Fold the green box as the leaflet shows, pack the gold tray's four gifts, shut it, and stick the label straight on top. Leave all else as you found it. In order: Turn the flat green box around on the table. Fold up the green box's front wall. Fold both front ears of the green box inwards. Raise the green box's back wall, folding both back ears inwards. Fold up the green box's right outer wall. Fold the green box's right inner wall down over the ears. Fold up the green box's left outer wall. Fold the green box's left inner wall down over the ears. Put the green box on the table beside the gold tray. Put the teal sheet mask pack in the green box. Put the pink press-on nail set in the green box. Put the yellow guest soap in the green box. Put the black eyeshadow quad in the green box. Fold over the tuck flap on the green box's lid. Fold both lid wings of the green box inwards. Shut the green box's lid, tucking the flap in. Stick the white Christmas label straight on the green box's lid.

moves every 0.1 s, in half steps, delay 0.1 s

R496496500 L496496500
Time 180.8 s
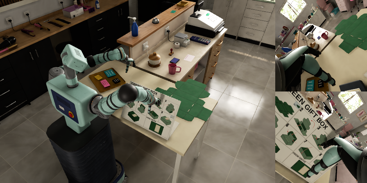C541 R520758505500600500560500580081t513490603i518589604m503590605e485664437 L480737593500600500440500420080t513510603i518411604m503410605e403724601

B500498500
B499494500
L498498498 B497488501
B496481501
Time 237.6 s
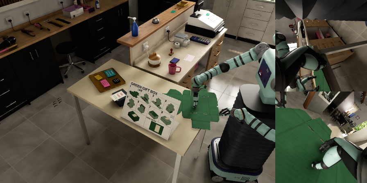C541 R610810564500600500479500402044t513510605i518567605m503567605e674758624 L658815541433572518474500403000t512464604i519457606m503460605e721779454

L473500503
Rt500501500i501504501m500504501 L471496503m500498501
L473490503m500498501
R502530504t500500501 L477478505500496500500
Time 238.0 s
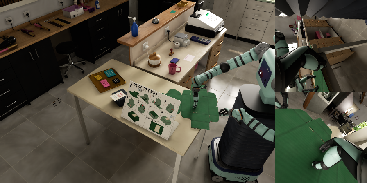C541 R610810564499600499478499402044t513512604i516568605m503569605e674758624 L655815542433572518474500404000t513465604i519457606m504462604e719779455

R504530504i503502501 L478466512500492500500
Rm501501502 L476458519500490498500
Rt501499500m501501501 L471454525500488498500
Ri503501500m501500501 L466456528498484498500
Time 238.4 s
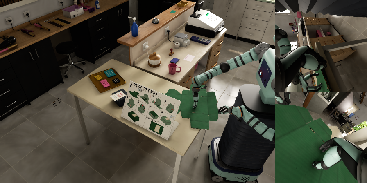C541 R610810564499600500478499402045t511512604i517569606m503569605e674758624 L653809544432572516477500403000t513465604i518457606m504463603e719781458

Rt503499501i503501500 L462458530498484496500m499496502
Ri503501500 L458462531499484494500t500497498
Ri503500500 L456466531499484492500e468520569
Rt503500500 L454474531499486490500e464514568
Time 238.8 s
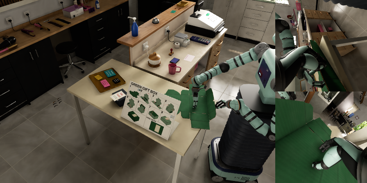C541 R610810564499600500478500402045t511511604i519569605m503569605e674758624 L646800549433574508488500401000t513465604i518457606m503461604e715785469

Ri501499500m501501501 L452484531500486486500i499503499e451506557
R505528507i500499501 L451492526498488484500e433496534
Rt504500501m501500502 L451498522498492480500e427490524
Ri500498501 L452502516501496478500
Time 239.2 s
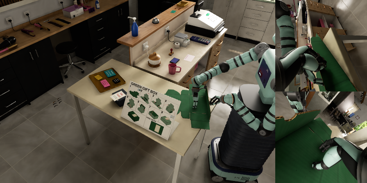C541 R610810564499600500479500402046t511511604i519569605m503568605e674758624 L637797555440580501498500400000t513465604i518458606m503462603e704787480

Rt504500501 L456508511501498478500e442486513
Rt505500500i499498500 L463512508500498482500e447484504
Ri499498500 L467512504500500484500e459486503
L473512503499500490500e475492507
